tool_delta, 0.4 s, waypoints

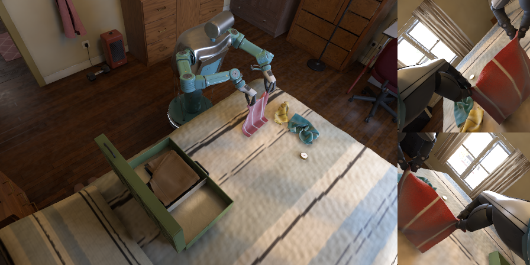R 417 1121 1123, 24 96 -18, 77 -30 -56, 0, tips 14 35 126, 21 49 125, 3 50 125. L 554 1122 1248, 15 96 -26, -48 29 83, 0, tips 15 -33 124, 21 -49 125, 5 -48 125. Base. Camera 1409, 6 79 61, 100 -7 0

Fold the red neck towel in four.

R510446524510501500500t503519494i499489496m501496498 L510553524490500500500t501486496i498511495m500503499
